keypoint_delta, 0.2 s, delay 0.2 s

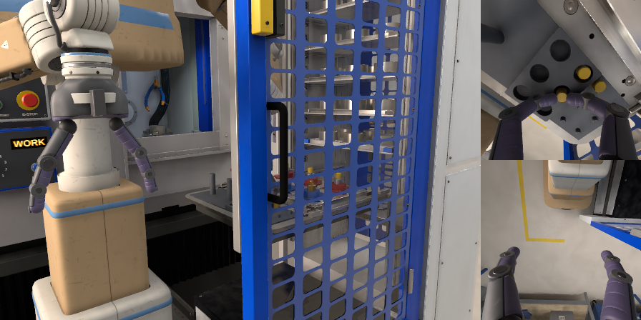R -192 120 471, 0 100 0, 81 0 59, 126, tips 0 -74 146, 0 74 147. L 35 288 939, 0 100 0, 99 0 -11, 12, tips 0 16 130, 0 -12 130. Base. Camera 304, 0 17 99, 100 2 0

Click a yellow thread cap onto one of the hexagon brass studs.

R500500500 L500497500489501501512501499t500497498i500505497 B500500500
